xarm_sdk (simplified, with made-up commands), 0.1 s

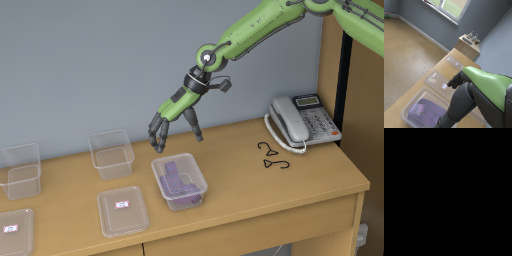R 616 -423 942, 0 5 -100, 100 9 0, 92, tips 15 -7 124, 21 98 126, 4 101 126, -13 102 121. Camera 857 677 1717, -20 -81 -55, -96 27 -5
arm.set_servo_cartesian([616.0, -423.0, 942.2, 179.8, -3.1, 95.2])
arm.set_gripper_position(816)
arm.move_thumb(14.8, -7.4, 124.5)
arm.move_index(20.6, 98.3, 126.5)
arm.move_middle(4.0, 101.1, 125.5)
arm.move_ring(-12.7, 101.9, 121.4)

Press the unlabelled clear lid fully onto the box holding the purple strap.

finish()
